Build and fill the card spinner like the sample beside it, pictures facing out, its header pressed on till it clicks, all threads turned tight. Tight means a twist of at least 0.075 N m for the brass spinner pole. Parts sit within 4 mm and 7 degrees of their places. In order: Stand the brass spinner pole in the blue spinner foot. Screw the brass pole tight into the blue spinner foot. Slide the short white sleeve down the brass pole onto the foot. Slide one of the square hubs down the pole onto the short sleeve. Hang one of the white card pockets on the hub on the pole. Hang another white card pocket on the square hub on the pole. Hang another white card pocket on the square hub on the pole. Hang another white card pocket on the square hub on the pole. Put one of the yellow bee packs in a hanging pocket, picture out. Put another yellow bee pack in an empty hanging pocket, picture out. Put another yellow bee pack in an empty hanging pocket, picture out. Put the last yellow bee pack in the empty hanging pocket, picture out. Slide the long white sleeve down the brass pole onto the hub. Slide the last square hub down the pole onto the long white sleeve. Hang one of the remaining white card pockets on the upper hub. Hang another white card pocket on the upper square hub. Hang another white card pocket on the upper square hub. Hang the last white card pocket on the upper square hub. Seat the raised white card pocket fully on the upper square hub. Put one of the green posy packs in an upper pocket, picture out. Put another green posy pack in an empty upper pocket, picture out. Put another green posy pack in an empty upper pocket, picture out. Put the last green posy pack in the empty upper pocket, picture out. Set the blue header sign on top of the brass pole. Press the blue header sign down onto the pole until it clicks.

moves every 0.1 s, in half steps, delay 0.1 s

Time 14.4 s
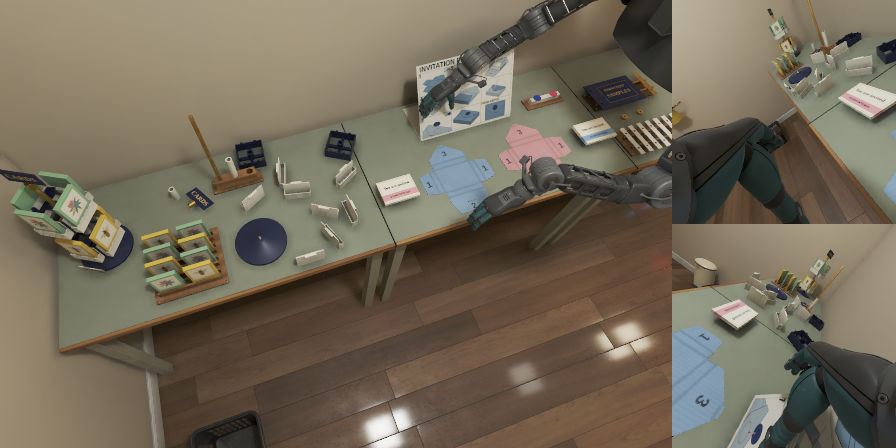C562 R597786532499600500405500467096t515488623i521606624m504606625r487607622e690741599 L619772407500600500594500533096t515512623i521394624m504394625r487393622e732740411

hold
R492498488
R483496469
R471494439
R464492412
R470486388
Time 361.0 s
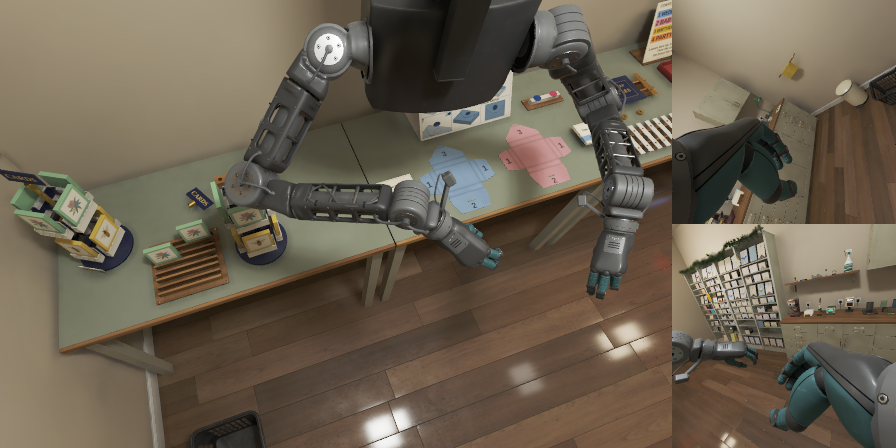C562 R578691341563572530547496412036t515521624i523572625m506572625r490541566e455681375 L652717329524588460554523581024t515473625i524434626m506434625r490460566e677696453

R388572485499542504500
R390572491498552507500
R388570493498558509500
R389568495498562509500
R387566497499564511500e466496580
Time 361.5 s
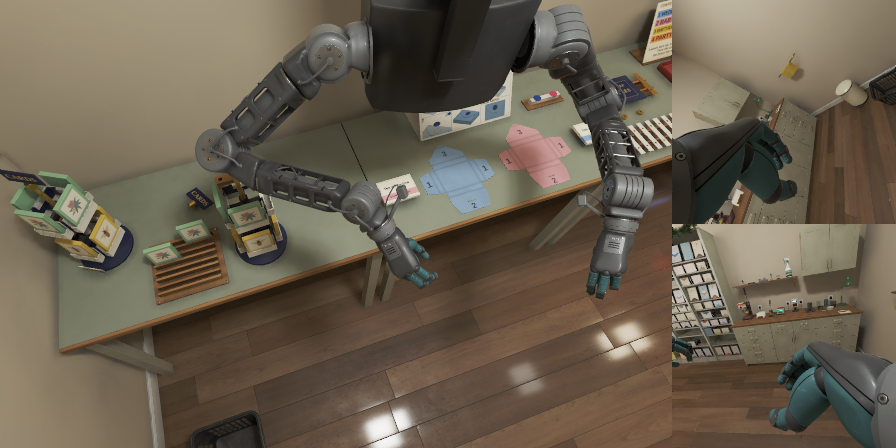C562 R549710337566575501507496400036t515521624i523572625m506572625r490541566e435680399 L652717329524588460554523581024t515473625i524434626m506434625r490460566e677696453

R386566500501566512500e475496569
R387564502503566512500e483498559
R386564506503566512500e491502550
R386564508505566511500e497506542
R385562511508568512500e501510533
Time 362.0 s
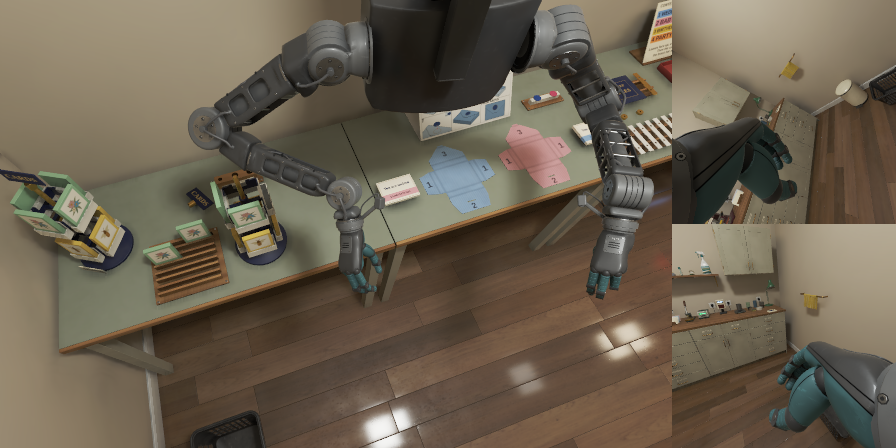C562 R519726336550581469453495412036t515521624i523572625m506572625r490541566e428679417 L652717329524588460554523581024t515473625i524434626m506434625r490460566e677696453

R383560513509568512500
R384558517511566511500
R391556519511562509500
R431536513508542506500
R472516505
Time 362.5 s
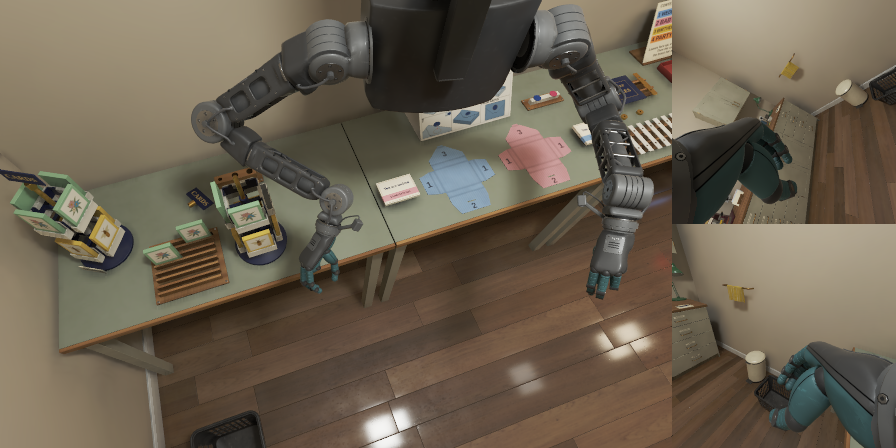C562 R490741339522587456414495448036t515521624i523572625m506572625r490541566e428681424 L652717329524588460554523581024t515473625i524434626m506434625r490460566e677696453

hold
hold
hold
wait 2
R499500498
hold
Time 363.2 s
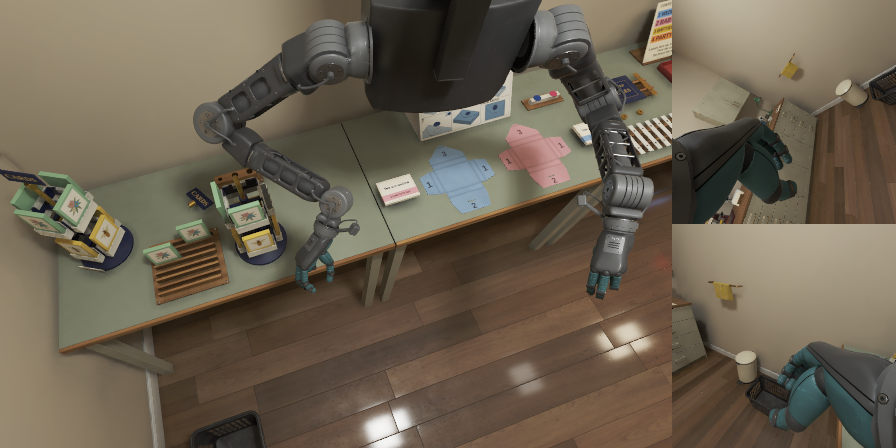C562 R489742340520588456413495452036t515521624i523572625m506572625r490541566e429682425 L652717329524588460554523581024t515473625i524434626m506434625r490460566e677696453

hold
hold
R456520512507526502500
R411540522512552505500e504508507
R384552531516566506500e505508509
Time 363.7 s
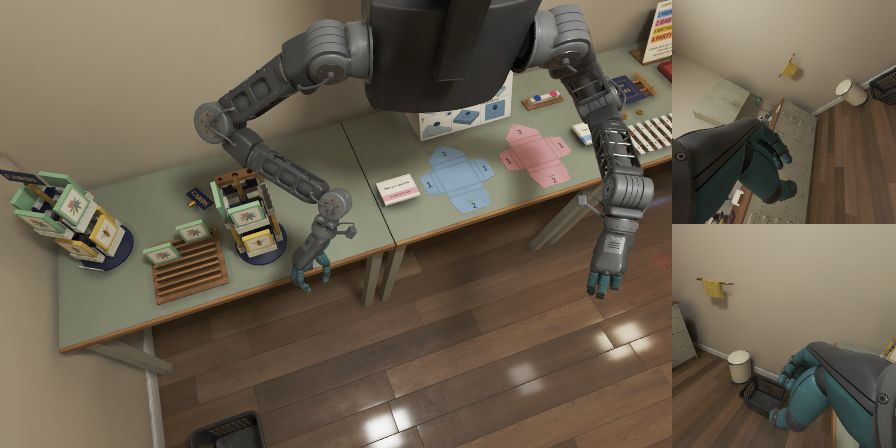C562 R483744341514589457408496462036t515521624i523572625m506572625r490541566e429682425 L652717329524588460554523581024t515473625i524434626m506434625r490460566e677696453

R383548534518566504500
R384546540519568501500
R385544542518568499500
R383542544520568497500e503504510
R383540548521568494500e500502508
